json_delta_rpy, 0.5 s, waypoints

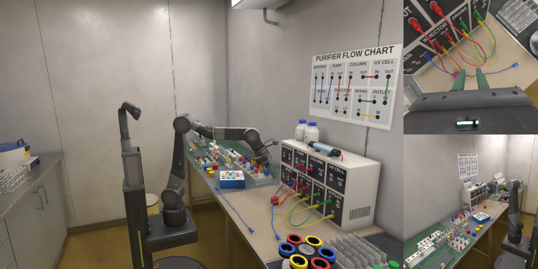R 526 -329 201, 41 -30 -86, -59 -81 0, 26. Base. Camera -112 -1289 683, 26 94 -23, 96 -28 -4

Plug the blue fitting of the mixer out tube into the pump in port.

{"arm": {"position": {"x": -50.9, "y": -92.8, "z": -18.0}, "rotation": {"roll": 0.3, "pitch": 0.4, "yaw": -33.0}}, "base": {"forward": 0.1, "left": 0.0, "turn_left": 0.0}}
